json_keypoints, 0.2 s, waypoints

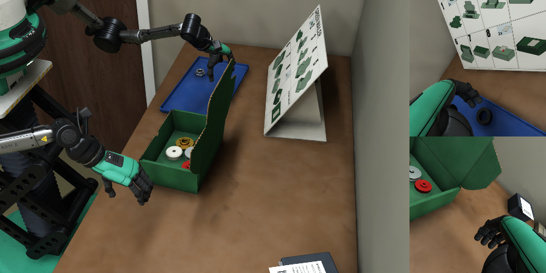R 454 -267 899, -1 0 -100, 97 24 -1, 56, tips 15 12 125, 21 82 125, 4 82 125, -12 83 121, -27 85 110. L 562 319 886, 1 1 -100, -62 -78 -1, 57, tips 15 -11 124, 24 -82 125, 7 -83 126, -10 -40 66, -22 -39 59. Base. Camera 788 -924 1656, -17 75 -64, 98 22 0
{"right": {"points": [455.5, -267.1, 1018.9, 417.3, -275.6, 899.3, 490.9, -257.4, 898.5], "thumb": [14.8, 11.6, 124.5], "index": [20.9, 82.4, 125.2], "middle": [4.2, 82.4, 125.0], "ring": [-12.0, 82.8, 121.4], "little": [-27.0, 84.7, 109.6]}, "left": {"points": [560.9, 317.7, 1006.0, 538.0, 288.4, 885.5, 586.1, 348.6, 886.4], "thumb": [14.9, -10.6, 124.3], "index": [23.9, -82.1, 125.3], "middle": [6.7, -83.1, 125.7], "ring": [-9.6, -40.2, 65.6], "little": [-21.6, -39.4, 59.1]}, "base": [0.0, 0.0, 0.000]}

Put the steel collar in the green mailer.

{"right": {"points": [455.6, -267.0, 1019.0, 417.4, -275.6, 899.4, 490.9, -257.4, 898.6], "thumb": [15.1, 12.4, 124.5], "index": [21.0, 82.8, 125.2], "middle": [4.3, 82.2, 124.9], "ring": [-12.0, 82.1, 121.3], "little": [-27.0, 84.8, 109.5]}, "left": {"points": [569.1, 368.7, 997.6, 551.6, 334.0, 877.7, 584.4, 404.0, 877.6], "thumb": [14.8, -10.4, 124.3], "index": [23.9, -81.7, 125.2], "middle": [6.7, -83.2, 125.7], "ring": [-9.6, -40.2, 65.3], "little": [-21.1, -38.9, 58.4]}, "base": [0.2, 0.1, 0.000]}
